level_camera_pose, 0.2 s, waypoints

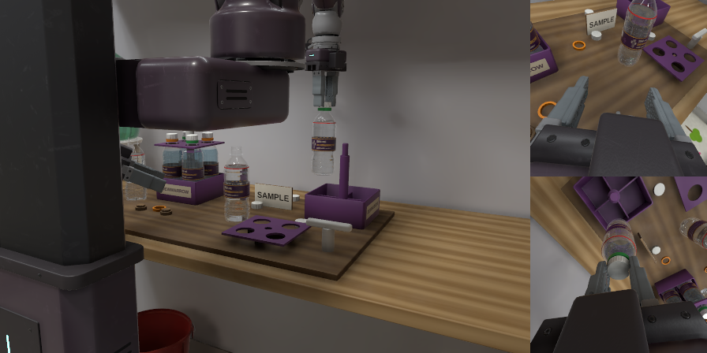R 147 27 1061, -1 100 0, -80 -1 -61, 29. L -242 203 944, 87 42 23, 26 -1 -97, 80. Base. Camera 315, 0 20 98, 100 0 0
R537507515499600500420499439029 L439551486587542523526499403080 B500500500

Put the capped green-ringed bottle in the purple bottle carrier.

R553507510500600500421500439021 L439551486587542524527500404080
